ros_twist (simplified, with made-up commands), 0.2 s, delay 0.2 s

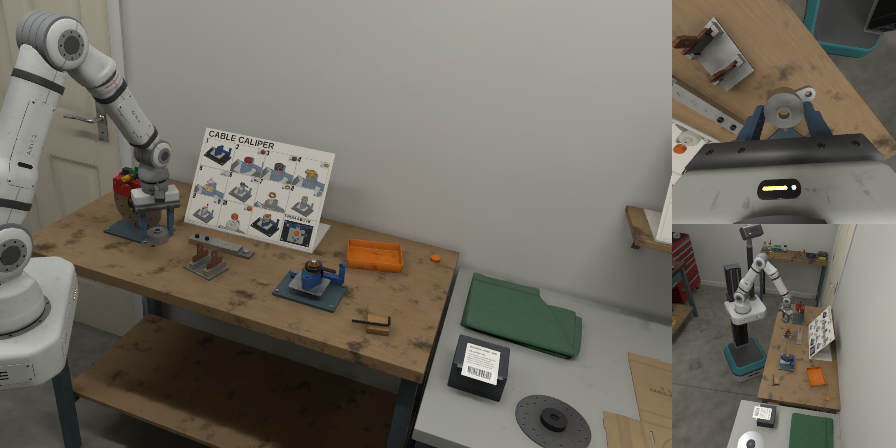R 355 309 101, 0 1 -100, -98 -22 0, 55. Base. Camera 379 -1023 852, 29 83 -47, 95 -28 10

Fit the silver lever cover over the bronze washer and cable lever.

twist: {linear: {x: 0.155, y: -0.080, z: 0.061}, angular: {x: 0.03, y: 0.00, z: -1.27}}
gripper: {position: 0.046}
cmd_vel: {linear: {x: 0.000, y: 0.000}, angular: {z: 0.00}}
